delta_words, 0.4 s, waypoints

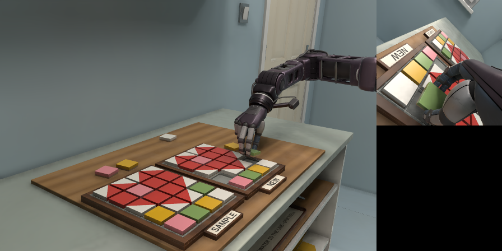R 171 304 860, -9 99 -12, -59 -15 -80, 35, tips 13 14 105, 21 62 106, 6 62 105, -8 35 47, -18 35 43. Base. Camera 360, 1 27 96, 100 -4 0

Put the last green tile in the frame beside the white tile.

R left 1 down 1 tipaway 1 close 14t501513498i499493499m500494498r500500500l500500500 B500500500
